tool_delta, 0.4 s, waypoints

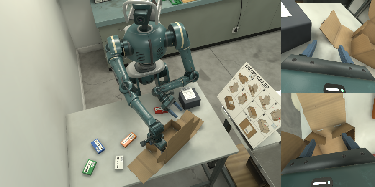R 6 1197 596, 0 100 -2, -66 1 76, 87. L 164 1260 890, 68 52 -52, -53 -15 -84, 71. Base. Camera 1284, -6 76 65, 100 8 0

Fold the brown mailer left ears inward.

R501503512499500500501 L497503506504500498500 B500500500
